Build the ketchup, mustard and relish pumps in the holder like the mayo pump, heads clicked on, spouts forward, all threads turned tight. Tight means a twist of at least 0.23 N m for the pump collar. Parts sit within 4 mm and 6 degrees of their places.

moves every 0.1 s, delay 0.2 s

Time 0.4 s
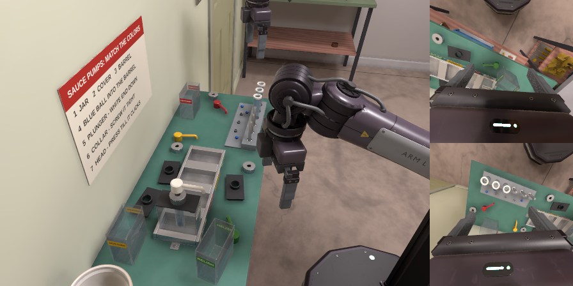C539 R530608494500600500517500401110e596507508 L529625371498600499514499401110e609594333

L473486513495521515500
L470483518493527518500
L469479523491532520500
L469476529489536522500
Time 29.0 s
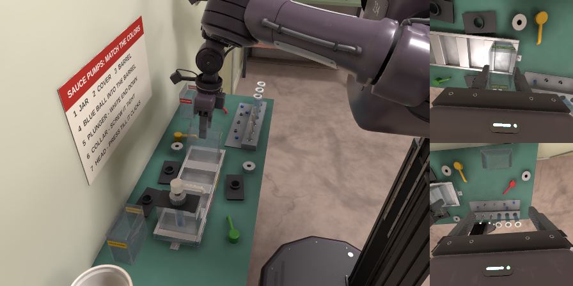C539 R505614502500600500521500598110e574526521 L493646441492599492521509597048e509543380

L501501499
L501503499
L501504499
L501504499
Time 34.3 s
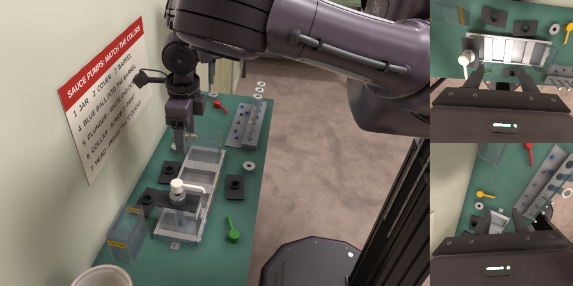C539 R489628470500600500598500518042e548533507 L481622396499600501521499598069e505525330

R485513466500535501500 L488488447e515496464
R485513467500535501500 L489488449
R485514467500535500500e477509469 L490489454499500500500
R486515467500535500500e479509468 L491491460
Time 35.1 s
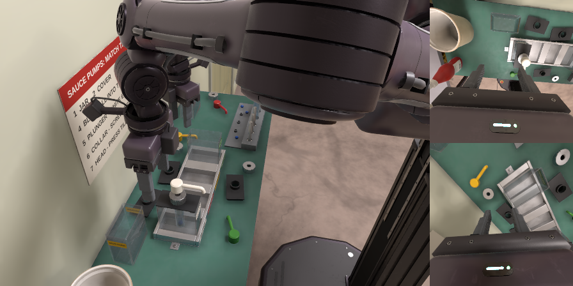C539 R475641442500600501568501427042e530543487 L472614359500600500521500598069e517523304

R490530478500525501500 L500498496
R492530482500520501500
R494527487500515501500
R497522491500511501500
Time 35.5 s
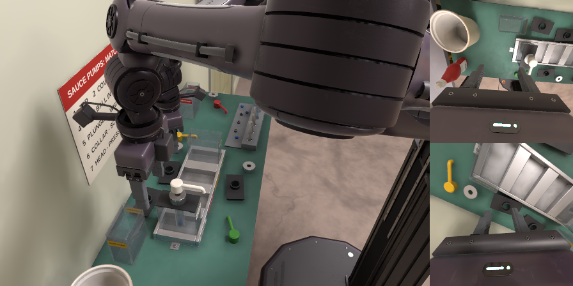C539 R469655430500600500528500404042e524558470 L471613355500600500521500598069e519523301

R499516495500507500500
R500510498500503500500
R500504499500501501500
hold
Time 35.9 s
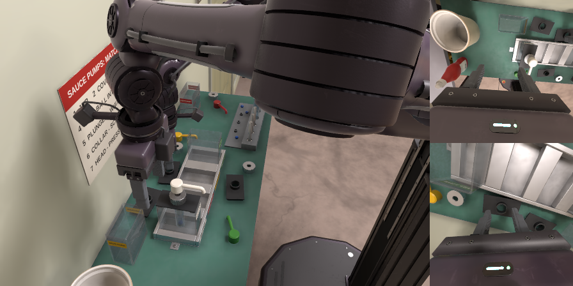C539 R467662427500600501517500401042e524563465 L471613355500600500521500598069e519523301

hold
R502499501
hold
hold
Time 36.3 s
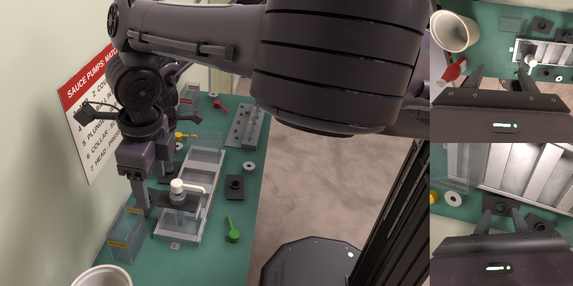C539 R467663427500600501516501401042e524564464 L471613355500600500521500598069e519523301

R502499502 L501499501
R502499503 L501499503
L502499503
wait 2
R501503500
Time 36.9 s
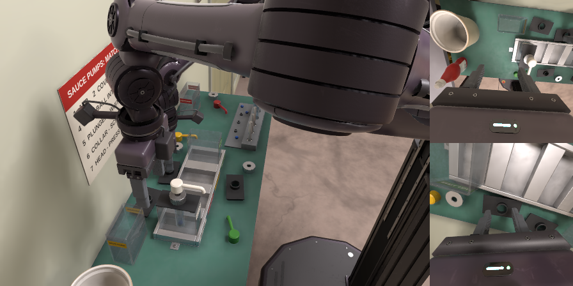C539 R467663427500600501516501401042e524564464 L471613356500600500521500598069e519523301

R500508500499501500500
R501512500
R502513501
R502510501
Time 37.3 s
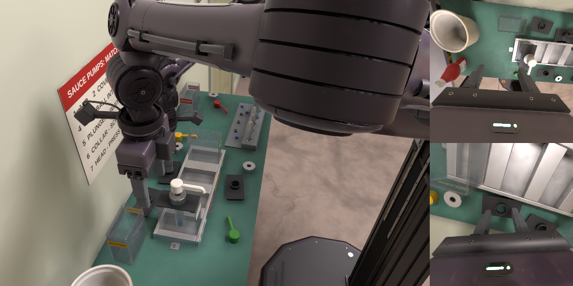C539 R467666427500600500515500401042e524566463 L471613355500600500521500598069e519523301

R502507501
hold
R501500501
hold
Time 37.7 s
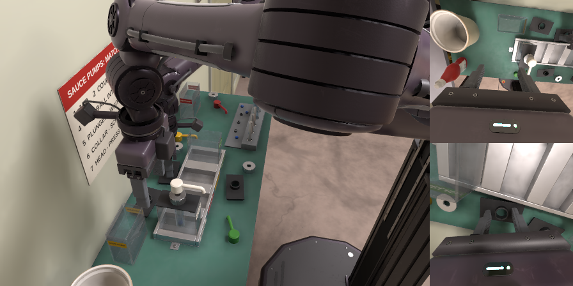C539 R467670427500600500515500401042e525568462 L471613355500600500521500598069e519523301

hold
R502499501500500500460
R502499501500500500460
R502499501500500500460
hold
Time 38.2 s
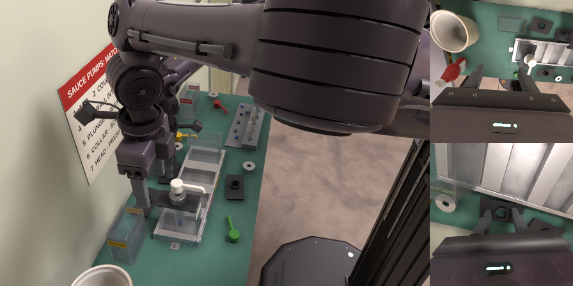C539 R467670427500600500516500401042e525568461 L471613355500600500521500598069e519523301

R502499501500500500467
hold
R502498501
R502493501
R502486501500499500500
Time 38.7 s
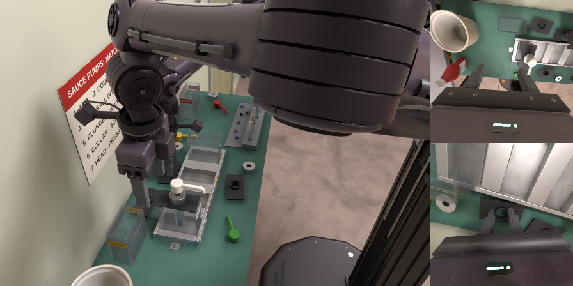C539 R467670427500600500516500401027e525568461 L471613355500600500521500598069e519523301

R502477501500497500500e498484504
R504468501500494500500
R506459503500486500500
R509454504500478500500
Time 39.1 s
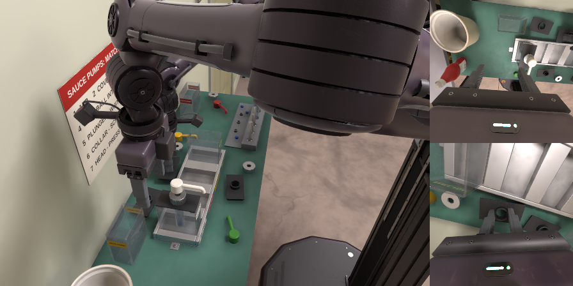C539 R467665427500600500518500402027e524564464 L471613355500600500521500598069e519523301

R511457506500473500500
R513465507500470499500
R514476507500467499500e504476512
R515484508500466500500
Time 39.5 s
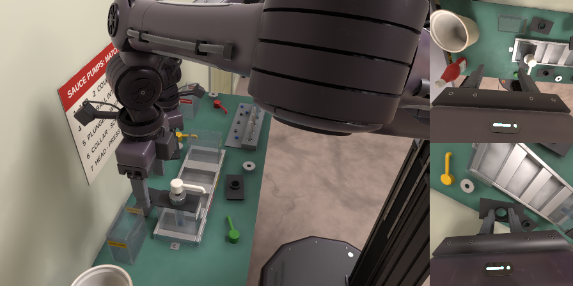C539 R470646429499600500546500411027e525552472 L471613355500600500521500598069e519523301

R517489508500466500500
R518493509500466500500
R519496510500468500500
R520498510500471500500
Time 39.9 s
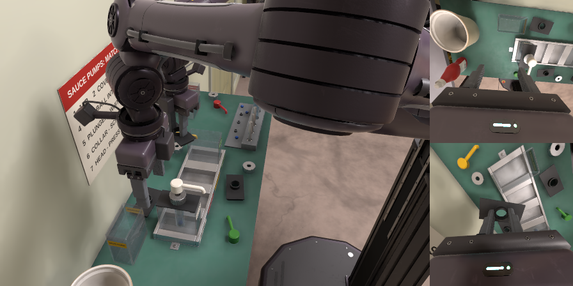C539 R476638432500600500584500446027e527542479 L471613355500600500521500598069e519523301

R521499511500475500500e507490512
R521500511500480500500
R521504511500486500500
R519508510500491499500
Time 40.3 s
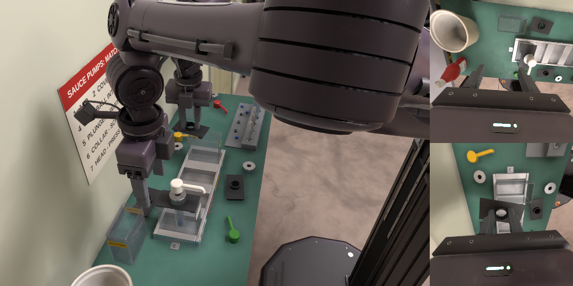C539 R484637436500600500599500488027e531538486 L471613355500600500521500598069e519523301

R514509507500496499500
R508508504500498500500
R504504502
hold
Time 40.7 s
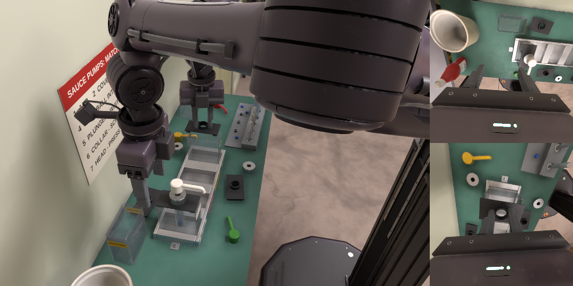C539 R492640440501600500600499503027e534537491 L471613355500600500521500598069e519523301

hold
hold
R500504501
R500508502
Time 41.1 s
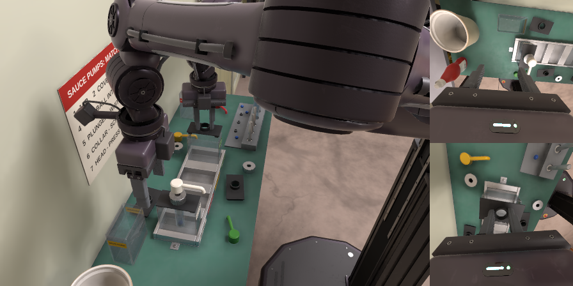C539 R493641440500600500600500504027e534538491 L471613355500600500521500598069e519523301

R501509502
R501507501
R501506501
R501505501
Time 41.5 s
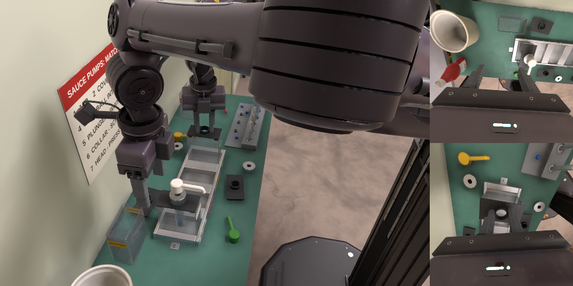C539 R492645440500600500600500504027e533540491 L471613355500600500521500598069e519523301

R501503500
hold
hold
hold
R501500501500500500540
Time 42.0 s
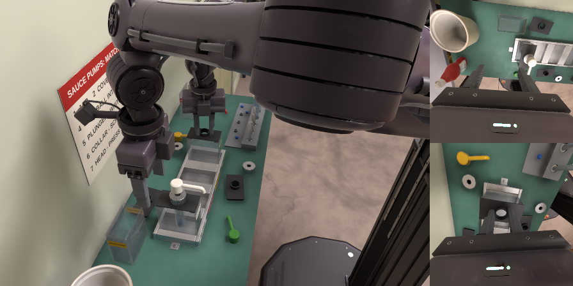C539 R492647440500600500600500504027e533541491 L471613355500600500521500598069e519523301

R501500501500500500540
R501500501500501500540
R501500500500501500540
R501500500500500501540
R502499500500500501534
R502499501500500500500
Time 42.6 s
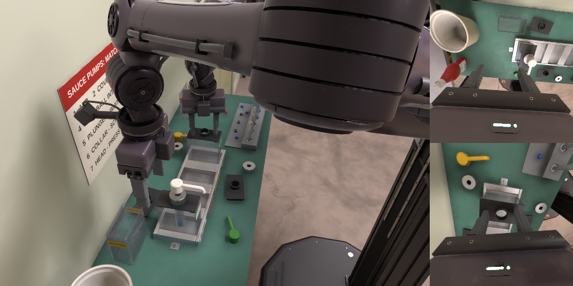C539 R492647440500600500600500503058e533541491 L471613355500600500521500598069e519523301

hold
hold
hold
hold
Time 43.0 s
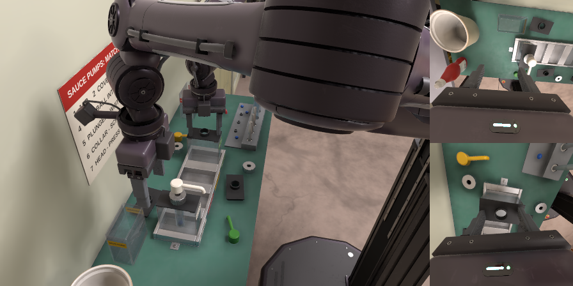C539 R492647440500600500600500503068e533541491 L471613355500600500521500598069e519523301

hold
R501496500 L500500501500498500500
R501491501 L499502502500495500500
R501483503 L497505503500490500500
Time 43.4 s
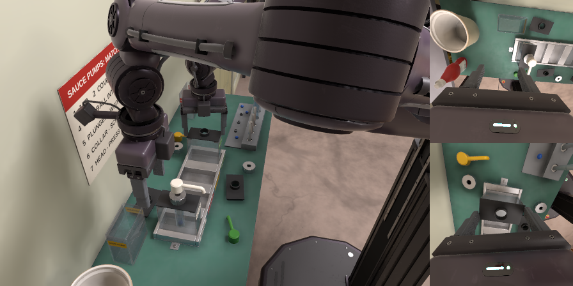C539 R492646440500600500600500503092e533541491 L471613355500600500520500598069e518523302

R501475506 L494508504500485500500
R500473511500501500500e508484507 L492511506500479500500
R499477518500502500500e510486510 L489513507500473501500
R497485528500504500500e511492513 L487516508500469501500
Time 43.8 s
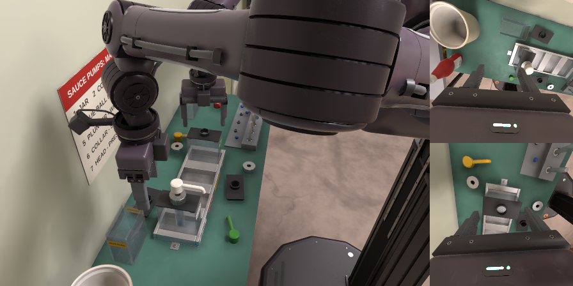C539 R492637443500600500600500502092e536536494 L468617357500600500497500600069e515525304

R495493538499505500500e513497517 L486518509500466500500
R494500546500506500500 L485519510500465500500
R494504551500506500500 L485519510500464501500
R494505552500507500500 L486519509500465501500
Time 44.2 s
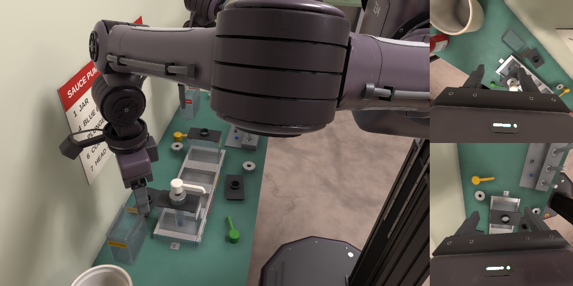C539 R490633456500600500600500497092e541533499 L462624360500600500455500589069e511529308

R494505552500507500500 L486518508500467500500
R493505551500506500500e509503510 L488517507500470500500e490513518
R493505551500506500500e507505507 L490516506500474501500e491511516
R494505547501506500500e506512508 L492516505500478501500
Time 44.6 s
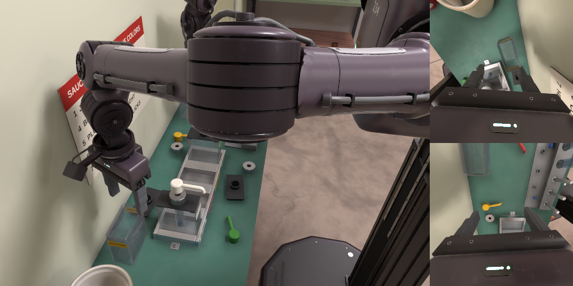C539 R487636479500600499599500486092e548535508 L455632364500600500416500555069e506536315

R496508541501506500500 L494517504501483500500
R496510533500505501500 L495515502501488500500
R497511524500503501500 L497512501500492501500
R499510517501502500500 L499507500500496501500
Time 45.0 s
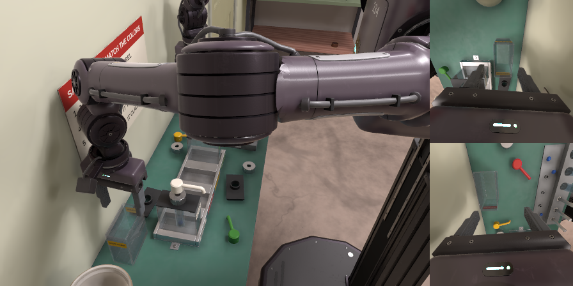C539 R484639499500600500597500478092e551539512 L451640366500600500404500527069e503541320

R500507511
R500505505500501500500 L501500499500500500500
hold
hold
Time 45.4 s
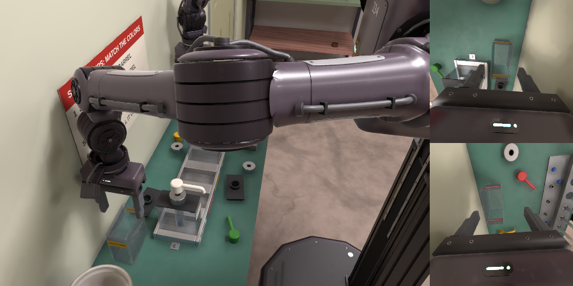C539 R483643506500600500597500475092e551542512 L450643367499600500402499522069e502544321

hold
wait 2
R501498498 L501499498
hold
hold
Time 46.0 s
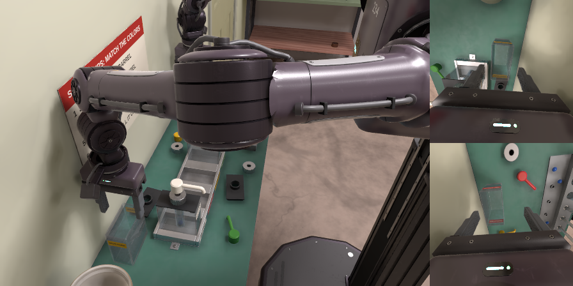C539 R483644506500600500597500475092e551542512 L450643367499600500402500522069e502544321

R501499499
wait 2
L502503499
L502509499
L501515499
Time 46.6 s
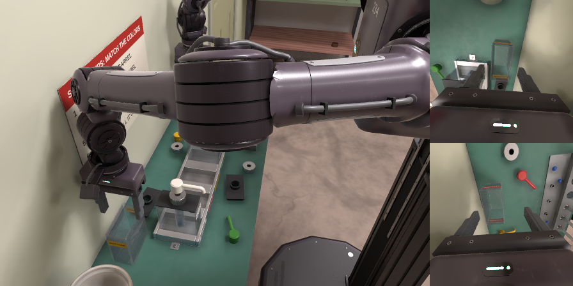C539 R483643505500600500597500475092e551542512 L450643366499600500402500522069e502544321

L501519499
L501520500
L501517500
L501512500
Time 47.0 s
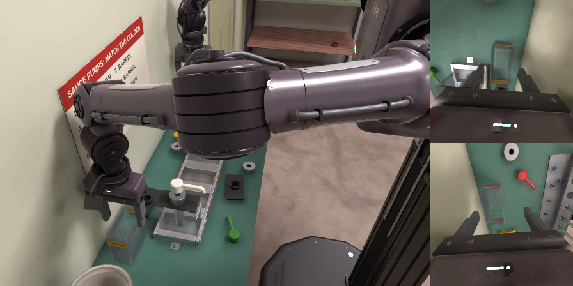C539 R483643505500600500597500475092e551542512 L451650366500600500402500522069e502547322

L501507499
L501503499
hold
hold
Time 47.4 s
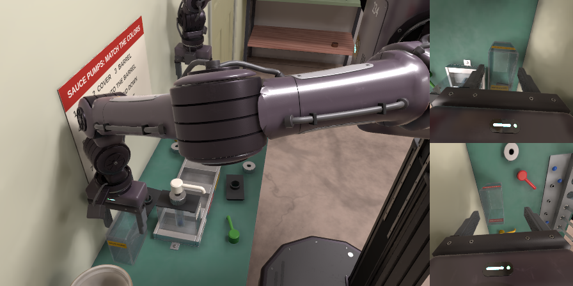C539 R483643505500600500597500475092e551542512 L450655366500600500402500522069e501551323

hold
L501499499500500500476
hold
hold
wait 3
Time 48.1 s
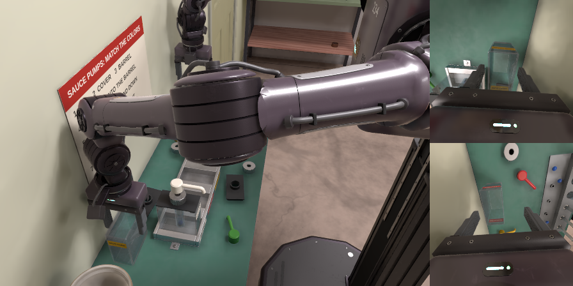C539 R483643505500600500597500475092e551542512 L450655366500600500402500522062e501551323

L502496500
L502490500500500500496
L502480500
L503471501500501500500
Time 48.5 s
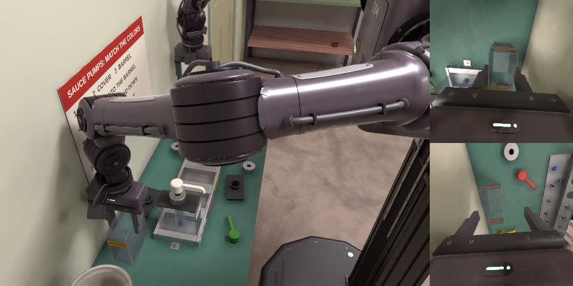C539 R483643505500600500597500475092e551542512 L451655366500600500402500522048e501550323

L504462503500503500500e502479499
L505453505500505500500e503475499
L507450507500507500500e504475499
L509453510500509500500e504476502
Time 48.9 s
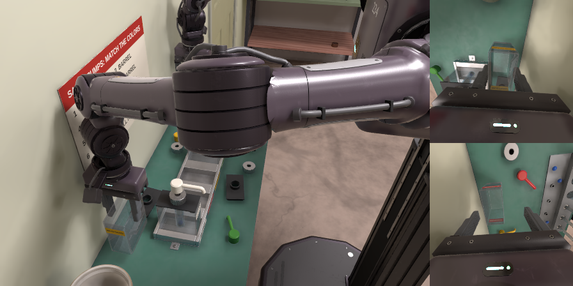C539 R483643505500600500597500475092e551542512 L451641367499600500403499525048e503541320

L512463514500512501500
L514474519500516501500e502481509
L518485524500521501500e501481513
L522494530500526502500e499487515
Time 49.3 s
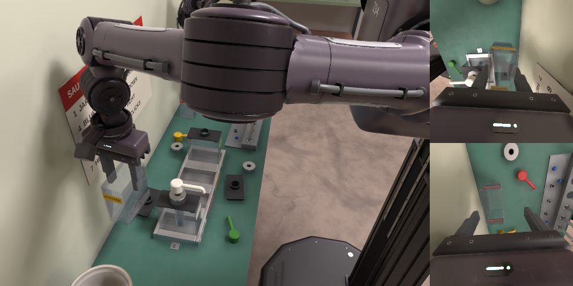C539 R483643505500600500597500475092e551542512 L455624372498600500407498537048e505533319

L526501535500530502500
L528505538501534502500
L529510541502536502500
L530515541502536502500
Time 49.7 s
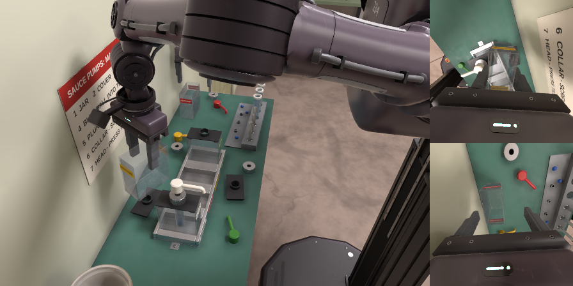C539 R483643505500600500597500475092e551542512 L464621385496600501428497569048e505527325

L529520539502534502500
L528525537502532502500
L525528533502529502500
L521528527502525501500
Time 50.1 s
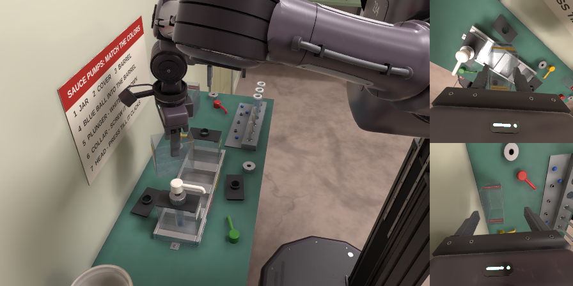C539 R483643505500600500597500475092e551542512 L478629405495600506481493598048e502529337

L516526521502519500500
L511523514501513501500
L507518508501508501500
L505512504501505500500
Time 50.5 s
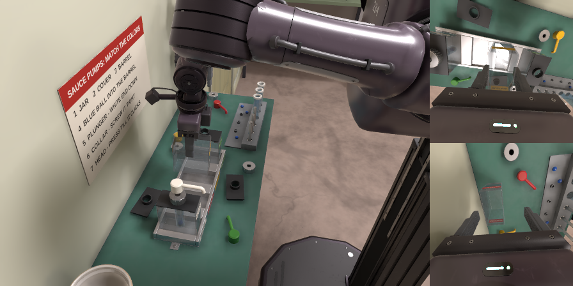C539 R483643505500600500597500475092e551542512 L486640416496599510513491599048e500534344

L503507501
hold
hold
hold
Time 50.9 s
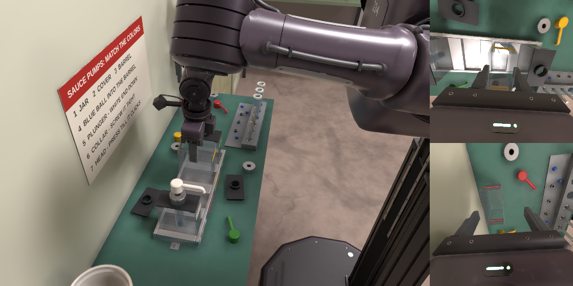C539 R483643505500600500597500475092e551542512 L488646419497599511522490597048e500538348

hold
L501501499
L501503500
L501504500
L500503499
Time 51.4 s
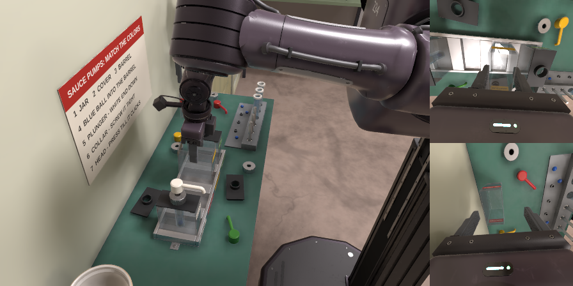C539 R483643505500600500597500475092e551542512 L488647419497599511522490597048e500538348

L500503499
L501503499
L502502497
L503500495
